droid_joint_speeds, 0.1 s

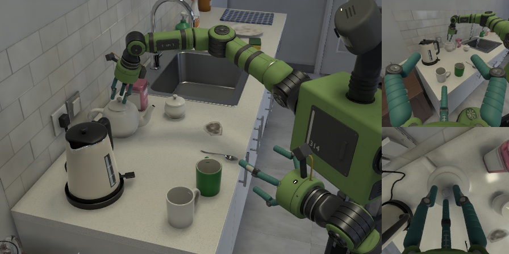R joints -30 104 22 64 -87 70 19, 437 -689 156, 22 -28 -93, -62 -78 9, 37. L joints 38 48 -17 131 -67 51 1, 389 42 328, 13 -99 -7, -89 -15 44, 102. Torso joints 766. Camera 851 583 883, -41 -73 -55, -88 48 0

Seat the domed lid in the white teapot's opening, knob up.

[0.68, -0.01, -0.04, 0.21, -0.22, 0.57, 0.06, 0.48, -0.01, 0.01, 0.01, 0.01, 0.01, 0.00, 0.00, 0.00, 0.000]
